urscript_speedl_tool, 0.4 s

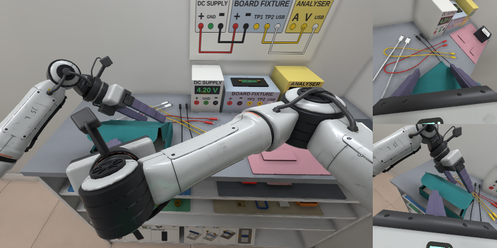R -176 311 277, -41 53 75, 88 1 47, 0. L -115 356 432, 67 70 23, 69 -48 -54, 100. Base. Camera 1282, 0 66 75, 100 0 0

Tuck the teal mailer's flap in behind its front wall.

speedl(in_tool([-0.018, 0.018, 0.044, 0.00, 0.00, 0.00]), a=5) # right
rq_move(255) # right
speedl(in_tool([0.000, 0.000, 0.000, 0.00, 0.00, 0.00]), a=5) # left
rq_move(56) # left
set_base([0.000, 0.000, 0.000])
